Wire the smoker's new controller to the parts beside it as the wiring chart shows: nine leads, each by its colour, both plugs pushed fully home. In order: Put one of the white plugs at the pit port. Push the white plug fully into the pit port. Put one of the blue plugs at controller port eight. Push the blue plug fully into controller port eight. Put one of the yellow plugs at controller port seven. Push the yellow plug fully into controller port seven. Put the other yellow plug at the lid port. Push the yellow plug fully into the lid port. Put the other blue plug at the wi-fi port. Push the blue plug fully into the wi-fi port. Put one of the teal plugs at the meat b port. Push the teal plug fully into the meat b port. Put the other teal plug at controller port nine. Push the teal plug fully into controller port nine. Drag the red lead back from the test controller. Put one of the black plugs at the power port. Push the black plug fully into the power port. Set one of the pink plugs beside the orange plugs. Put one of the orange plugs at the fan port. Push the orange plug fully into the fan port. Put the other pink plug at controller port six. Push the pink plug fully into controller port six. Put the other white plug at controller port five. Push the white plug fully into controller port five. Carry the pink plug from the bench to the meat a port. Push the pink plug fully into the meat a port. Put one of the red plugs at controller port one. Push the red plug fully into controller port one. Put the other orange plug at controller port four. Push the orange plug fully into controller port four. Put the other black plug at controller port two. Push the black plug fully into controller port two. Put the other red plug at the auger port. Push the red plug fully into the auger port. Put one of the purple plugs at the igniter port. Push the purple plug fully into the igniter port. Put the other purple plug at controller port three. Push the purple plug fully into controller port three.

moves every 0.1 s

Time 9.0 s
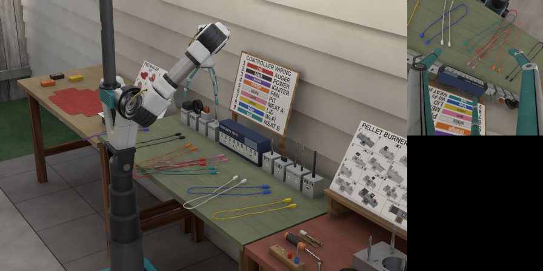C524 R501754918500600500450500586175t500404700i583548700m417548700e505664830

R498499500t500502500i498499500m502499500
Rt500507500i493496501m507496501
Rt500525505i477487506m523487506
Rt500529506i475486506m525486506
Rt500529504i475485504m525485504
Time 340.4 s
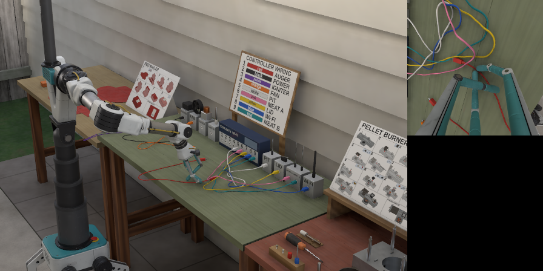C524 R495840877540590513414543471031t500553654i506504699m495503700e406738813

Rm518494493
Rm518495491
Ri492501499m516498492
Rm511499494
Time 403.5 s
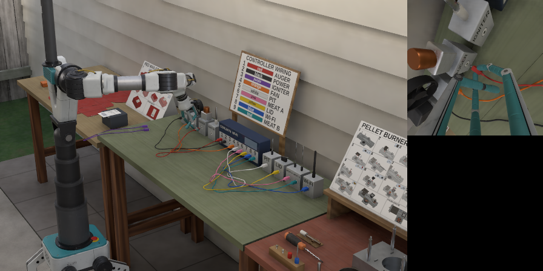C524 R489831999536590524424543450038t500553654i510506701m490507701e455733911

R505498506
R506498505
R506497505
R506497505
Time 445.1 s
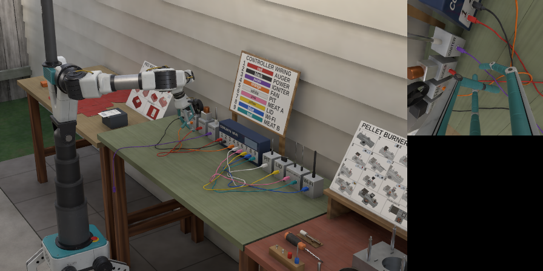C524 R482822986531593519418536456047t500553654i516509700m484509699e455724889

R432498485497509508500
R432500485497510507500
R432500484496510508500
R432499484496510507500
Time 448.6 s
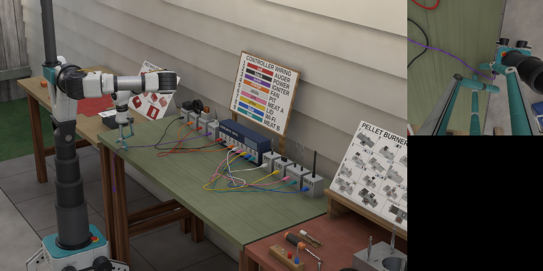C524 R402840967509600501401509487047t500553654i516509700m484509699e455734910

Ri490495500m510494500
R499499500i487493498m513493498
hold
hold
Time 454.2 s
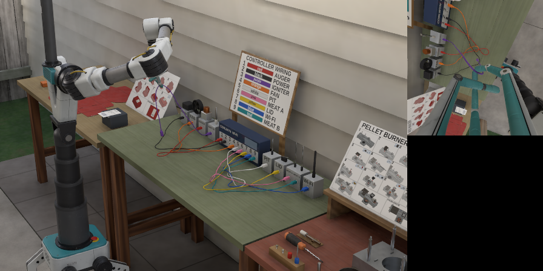C524 R448755960513599506408514462030t500553654i505502699m495502698e446699870

hold
hold
hold
hold
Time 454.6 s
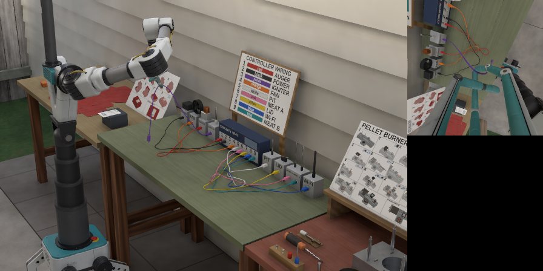C524 R448755960513599506408514462030t500553654i505502699m495502698e446699870

hold
hold
hold
hold
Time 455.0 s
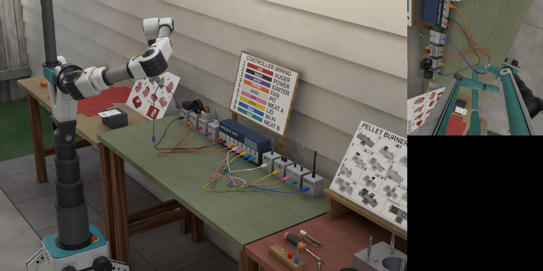C524 R448755960513599506408514462030t500553654i505502699m495502698e446699870

hold
hold
hold
hold
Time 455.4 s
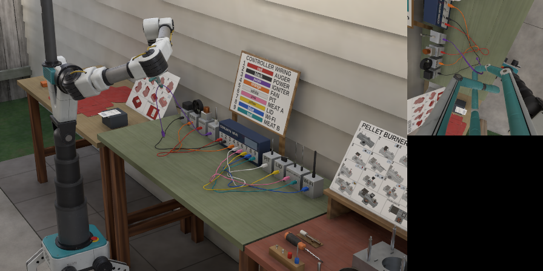C524 R448755960513599506408514462030t500553654i505502699m495502698e446699870

hold
hold
hold
hold
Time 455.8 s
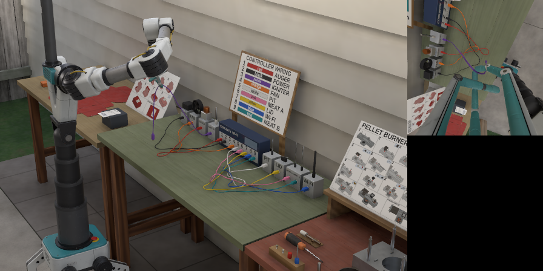C524 R448755960513599506408514462030t500553654i505502699m495502698e446699870

hold
hold
hold
hold
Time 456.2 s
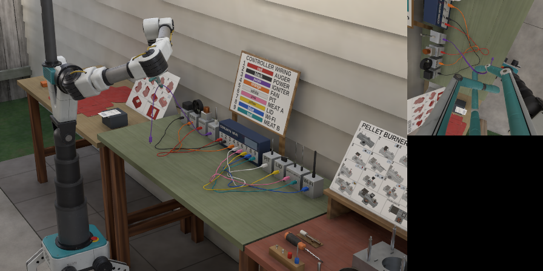C524 R448755960513599506408514462030t500553654i505502699m495502698e446699870

hold
hold
hold
hold
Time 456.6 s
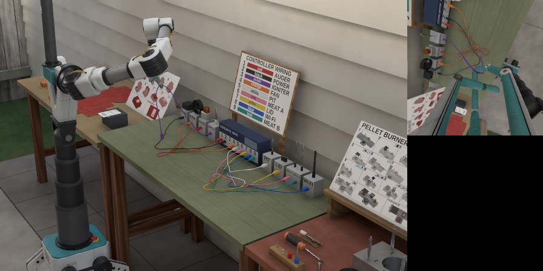C524 R448755960513599506408514462030t500553654i505502699m495502698e446699870

hold
hold
hold
hold
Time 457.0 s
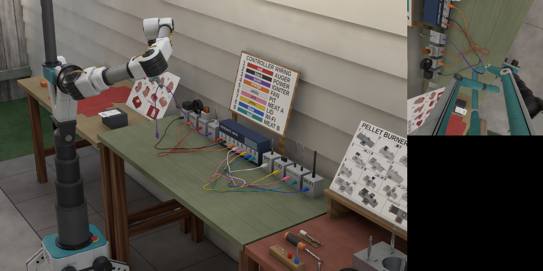C524 R448755960513599506408514462030t500553654i505502699m495502698e446699870

hold
hold
hold
hold
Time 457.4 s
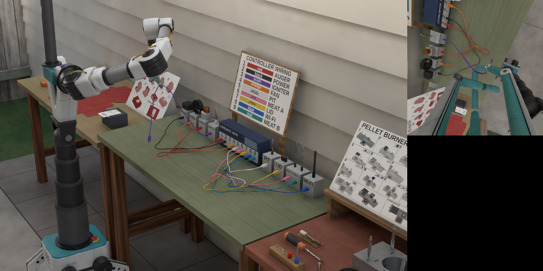C524 R448755960513599506408514462030t500553654i505502699m495502698e446699870

hold
hold
hold
hold
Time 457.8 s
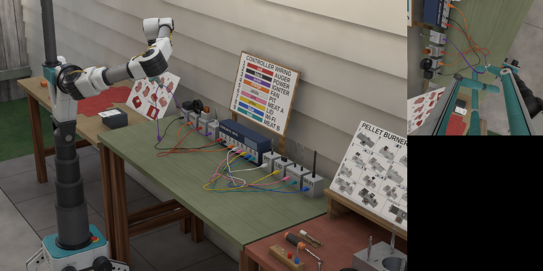C524 R448755960513599506408514462030t500553654i505502699m495502698e446699870

hold
hold
hold
hold
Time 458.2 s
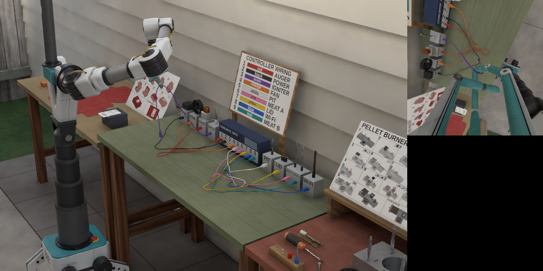C524 R448755960513599506408514462030t500553654i505502699m495502698e446699870

hold
hold
hold
hold
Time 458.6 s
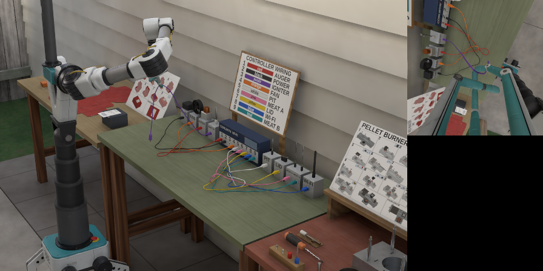C524 R448755960513599506408514462030t500553654i505502699m495502698e446699870

hold
hold
hold
hold
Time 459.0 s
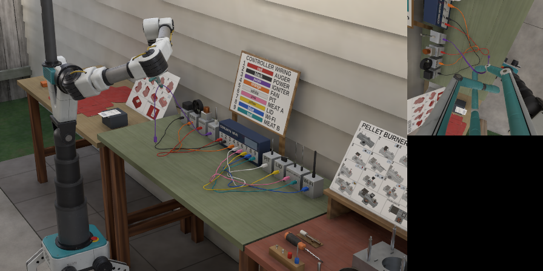C524 R448755960513599506408514462030t500553654i505502699m495502698e446699870

hold
hold
hold
hold
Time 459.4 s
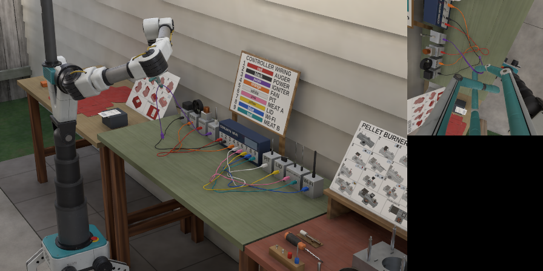C524 R448755960513599506408514462030t500553654i505502699m495502698e446699870

hold
hold
hold
hold
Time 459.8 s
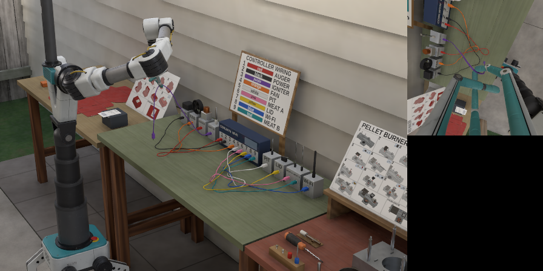C524 R448755960513599506408514462030t500553654i505502699m495502698e446699870

hold
hold
hold
hold
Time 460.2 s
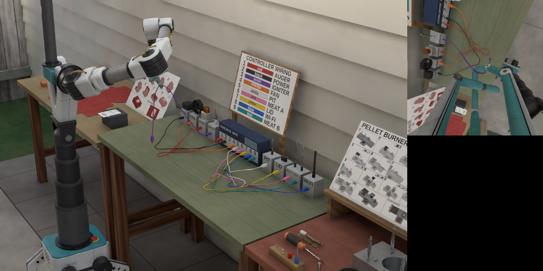C524 R448755960513599506408514462030t500553654i505502699m495502698e446699870

hold
hold
hold
hold
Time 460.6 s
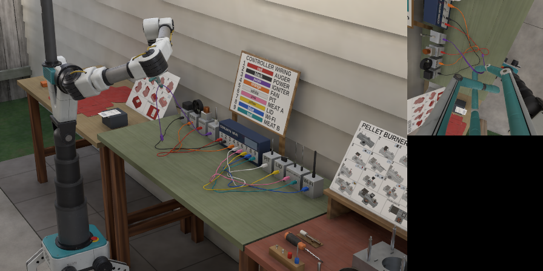C524 R448755960513599506408514462030t500553654i505502699m495502698e446699870

hold
hold
hold
hold
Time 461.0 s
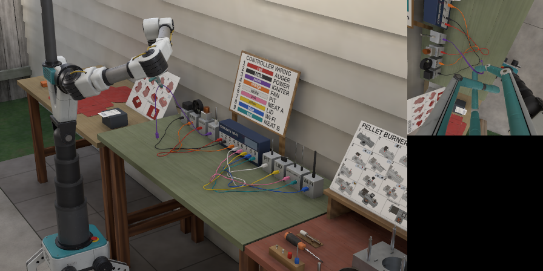C524 R448755960513599506408514462030t500553654i505502699m495502698e446699870

hold
hold
hold
hold
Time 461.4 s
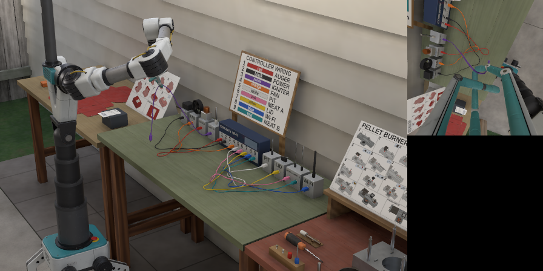C524 R448755960513599506408514462030t500553654i505502699m495502698e446699870

R502498497500498499500
R507498494500496499500
R515497489500494500500
R521496484500494500500
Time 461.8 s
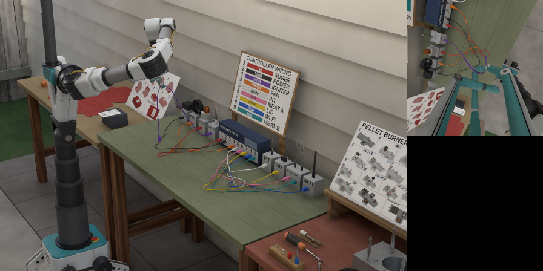C524 R451755958513599506410514458030t500553654i505502699m495502698e445700868

R526495481500493500500
R527495479500493500500
R528495479500493499500
R528496479499493499500
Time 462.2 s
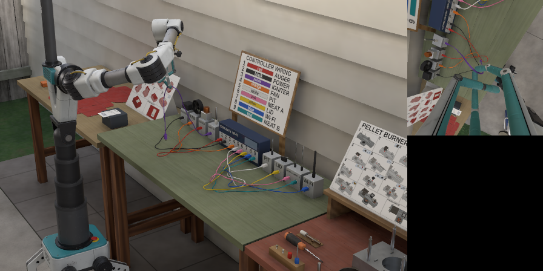C524 R460753952512599507413514452030t500553654i505502699m495502698e444703862

R529497480499493499500
R529498481499493500500e495507484
R530498482500493500500
R530499482500493500500
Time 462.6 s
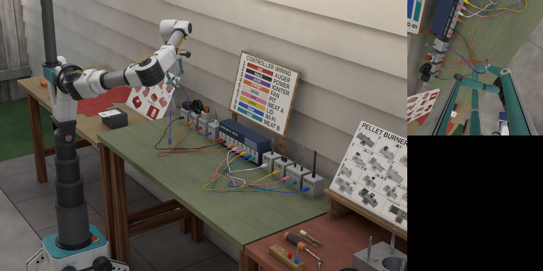C524 R469753946511599508417514445030t500553654i505502699m495502698e443705858

R531500483500493499500
R531501483500493499500
R532502484500493499500
R532502485500493499500
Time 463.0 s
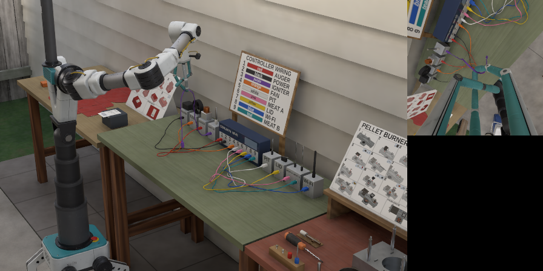C524 R480754941511599509422514439030t500553654i505502699m495502698e443708855

R532504486500493499500
R531506487500493499500
R531509488499493500500
R530512488499494500500
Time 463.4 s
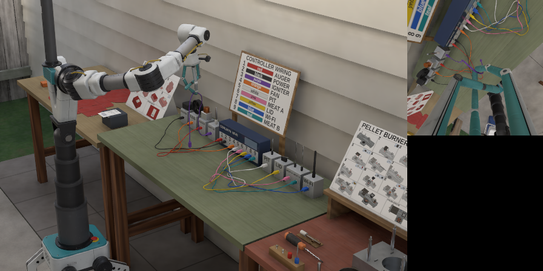C524 R490756936510599509427514433030t500553654i505502699m495502698e443710854

R528516490500495499500
R524522492500496499500
R518526494500497499500
R512530494e500510495
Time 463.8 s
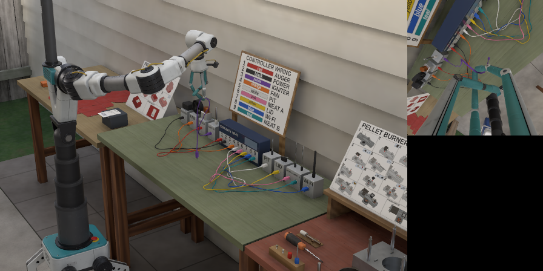C524 R498763934510599510430514430030t500553654i505502698m495502698e444713854

R502530492
R492528489
R482524486
R476521484
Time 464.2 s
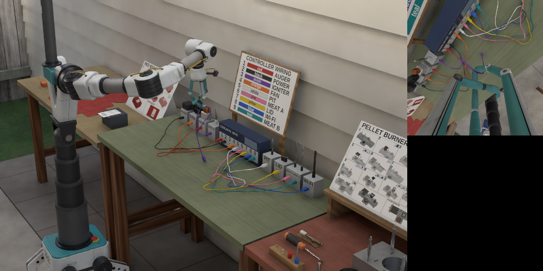C524 R496773930510599509430514430030t500553654i505502698m495502698e442716850

R473518484
R472517483
R471517483
R471518484
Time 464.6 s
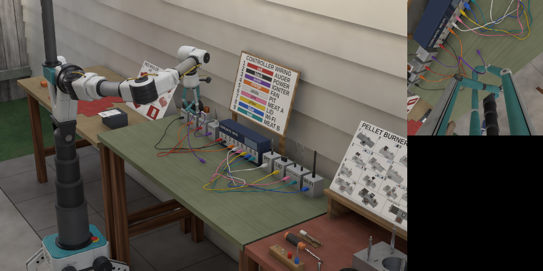C524 R488778925511599510430514430030t500553654i505502698m495502698e438720842

R471519485
R471520486
R471520487
R471521488
